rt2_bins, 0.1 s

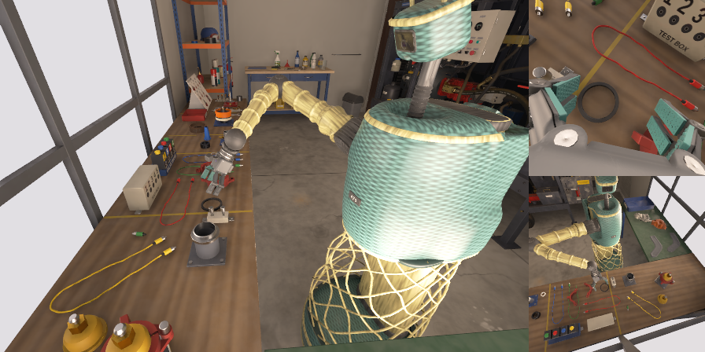R 647 -359 79, 55 3 -83, 6 -100 0, 112. Base. Camera 700 552 651, -27 -82 -51, -95 31 1

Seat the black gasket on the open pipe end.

0 129 126 124 128 128 128 91 128 128 128
